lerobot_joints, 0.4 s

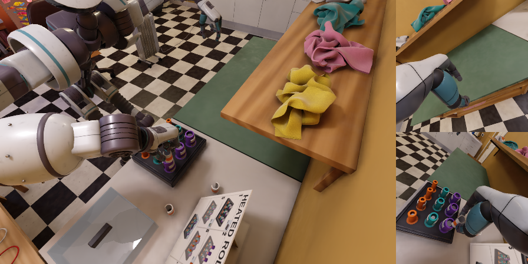R joints -30 116 66 110 123 -55 -43, 676 -233 166, 2 -1 -100, 21 98 0, 12, tips 22 34 153, 24 78 155, 9 55 80. L joints 134 104 -77 138 84 -76 35, 490 447 240, 0 0 -100, -100 0 0, 34, tips 21 -21 153, 21 -95 155, 9 -54 93. Torso joints 291. Base. Camera 960 -480 722, -33 53 -78, 87 50 -3
{"right_j1.pos": -30.0, "right_j2.pos": 116.4, "right_j3.pos": 66.0, "right_j4.pos": 109.7, "right_j5.pos": 122.6, "right_j6.pos": -54.7, "right_j7.pos": -43.1, "right_grip.pos": 10, "right_thumb_x.pos": 21.6, "right_thumb_y.pos": 34.2, "right_thumb_z.pos": 153.0, "right_index_x.pos": 23.8, "right_index_y.pos": 77.6, "right_index_z.pos": 155.0, "right_middle_x.pos": 8.9, "right_middle_y.pos": 55.4, "right_middle_z.pos": 79.6, "left_j1.pos": 134.3, "left_j2.pos": 104.5, "left_j3.pos": -76.8, "left_j4.pos": 138.0, "left_j5.pos": 83.9, "left_j6.pos": -75.6, "left_j7.pos": 34.9, "left_grip.pos": 28, "left_thumb_x.pos": 21.3, "left_thumb_y.pos": -20.5, "left_thumb_z.pos": 152.9, "left_index_x.pos": 21.3, "left_index_y.pos": -94.9, "left_index_z.pos": 154.8, "left_middle_x.pos": 8.6, "left_middle_y.pos": -54.2, "left_middle_z.pos": 92.5, "t1.pos": 290.9, "forward.pos": 0.0, "left.pos": 0.0, "turn_left.pos": 0.0}

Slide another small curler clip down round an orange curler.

{"right_j1.pos": -34.4, "right_j2.pos": 122.1, "right_j3.pos": 70.3, "right_j4.pos": 106.0, "right_j5.pos": 134.1, "right_j6.pos": -69.4, "right_j7.pos": -71.1, "right_grip.pos": 0, "right_thumb_x.pos": 22.6, "right_thumb_y.pos": 46.5, "right_thumb_z.pos": 150.2, "right_index_x.pos": 25.5, "right_index_y.pos": 65.6, "right_index_z.pos": 151.7, "right_middle_x.pos": 8.9, "right_middle_y.pos": 55.4, "right_middle_z.pos": 79.5, "left_j1.pos": 134.3, "left_j2.pos": 104.5, "left_j3.pos": -76.8, "left_j4.pos": 138.1, "left_j5.pos": 83.9, "left_j6.pos": -75.6, "left_j7.pos": 34.9, "left_grip.pos": 28, "left_thumb_x.pos": 21.4, "left_thumb_y.pos": -20.1, "left_thumb_z.pos": 152.9, "left_index_x.pos": 21.4, "left_index_y.pos": -95.7, "left_index_z.pos": 154.8, "left_middle_x.pos": 8.6, "left_middle_y.pos": -54.5, "left_middle_z.pos": 92.3, "t1.pos": 290.9, "forward.pos": 0.0, "left.pos": -0.1, "turn_left.pos": 0.0}
